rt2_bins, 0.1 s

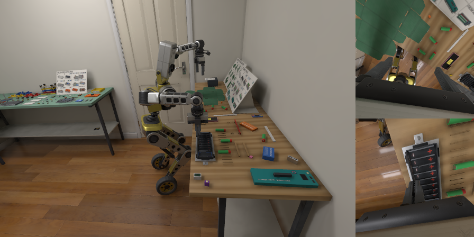R 118 -571 72, 0 0 -100, 94 -34 0, 3. L 337 -53 288, 0 0 -100, 0 -100 0, 110. Base. Camera -164 -1367 612, 18 87 -46, 96 -25 -9

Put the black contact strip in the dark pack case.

0 128 128 127 128 128 128 254 128 128 128 128 128 128 0 128 128 128
